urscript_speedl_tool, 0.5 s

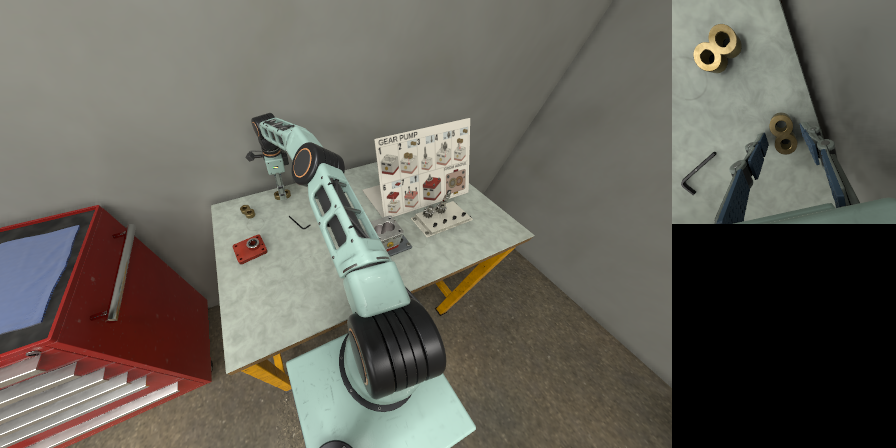R -229 626 717, -1 100 4, -31 -4 95, 58. Base. Camera 662, 0 76 65, 100 0 0

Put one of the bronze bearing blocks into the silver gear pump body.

speedl(in_tool([0.000, -0.001, 0.005, 0.00, 0.00, 0.00]), a=5)
rq_move(148)
set_base([0.000, 0.000, 0.000])
